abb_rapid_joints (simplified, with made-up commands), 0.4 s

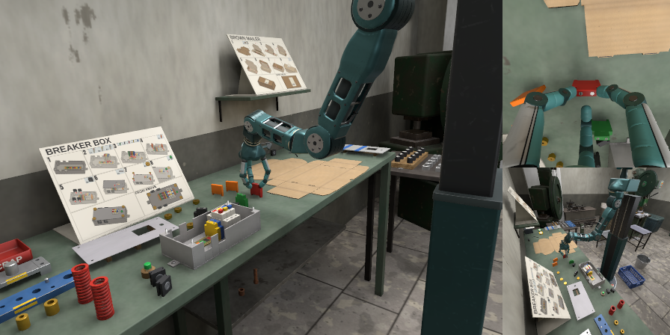R joints 10 19 86 -19 -69 -152, 539 -113 55, 0 -1 -100, -80 60 0, 33, tips 0 -26 153, 24 14 153, -19 11 152. Torso joints 785. Base. Camera -150 811 433, 58 -77 -27, -81 -59 -6
MoveAbsJ [9.8,19.5,85.8,-18.6,-69.5,-151.9], v10, fine, tool0;
g_MoveTo 33.5;
Set_thumb [0.0,-26.2,153.0];
Set_index [23.5,13.6,153.3];
Set_middle [-18.8,10.9,152.5];
Set_torso [785.3];
Set_base [0.0,0.0,0.0];

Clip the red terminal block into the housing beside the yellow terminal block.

MoveAbsJ [9.8,19.5,85.8,-18.6,-69.4,-151.9], v10, fine, tool0;
g_MoveTo 9.6;
Set_thumb [0.0,-12.0,148.5];
Set_index [8.7,4.7,146.1];
Set_middle [-8.8,5.3,146.8];
